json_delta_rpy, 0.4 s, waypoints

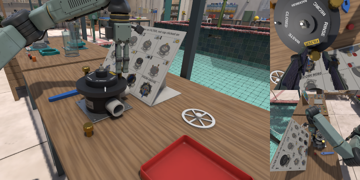R 705 8 144, 0 0 -100, 28 96 0, 37. Camera 395 -466 331, 56 69 -45, 79 -62 3

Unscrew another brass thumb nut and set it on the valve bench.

{"arm": {"position": {"x": 0.2, "y": -0.1, "z": 0.6}, "rotation": {"roll": -0.1, "pitch": 0.0, "yaw": -51.6}}}
